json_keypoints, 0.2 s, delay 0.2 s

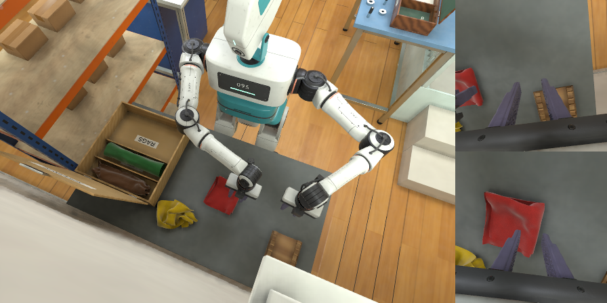R 477 95 860, 9 -16 -98, 4 99 -15, 42. L 475 312 942, -1 -10 -99, 12 99 -10, 42. Base. Camera 752 183 1983, -37 -16 -91, -35 94 -2
{"right": {"points": [466.5, 114.3, 978.1, 476.2, 64.8, 864.9, 478.7, 125.9, 855.3]}, "left": {"points": [475.4, 324.5, 1061.5, 478.5, 342.7, 939.0, 471.1, 281.9, 945.3]}, "base": [0.0, 0.0, 0.000]}

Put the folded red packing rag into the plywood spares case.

{"right": {"points": [466.2, 119.3, 952.2, 477.3, 69.5, 839.3, 479.3, 130.6, 829.5]}, "left": {"points": [475.4, 324.3, 1061.5, 478.6, 342.5, 939.0, 471.2, 281.7, 945.3]}, "base": [0.0, -0.1, 0.000]}
